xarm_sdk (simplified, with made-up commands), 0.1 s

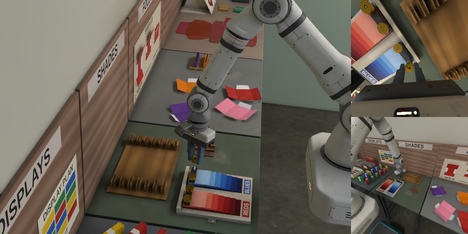R 523 -47 76, 0 0 -100, 87 -49 0, 25. Base. Camera 413 1366 1067, 11 -85 -51, -99 -16 5
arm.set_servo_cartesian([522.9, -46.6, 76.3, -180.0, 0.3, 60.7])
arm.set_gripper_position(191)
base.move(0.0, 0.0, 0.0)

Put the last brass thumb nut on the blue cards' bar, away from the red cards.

arm.set_servo_cartesian([521.8, -41.7, 70.0, -179.9, 0.3, 73.7])
arm.set_gripper_position(3)
